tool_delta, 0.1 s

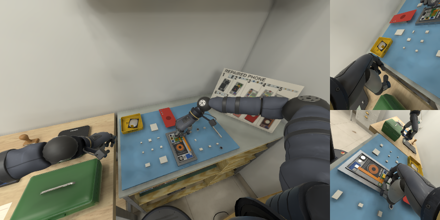R 97 536 359, -2 100 -6, -95 -4 -32, 0, tips 18 35 106, 19 55 107, 6 45 62, -10 43 56, -22 42 51. L -257 488 254, 0 100 0, -20 0 -98, 6, tips 18 -32 106, 18 -61 108, 7 -43 74, -10 -40 66, -21 -39 59. Base. Camera 1457, 0 68 73, 100 0 0

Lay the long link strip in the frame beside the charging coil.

R500501502500500498501t500505497i501496498m500499501r499500501l501499501 L500500500500500500501t500500500i500500500m500500500r500500500l500500500 B500500500
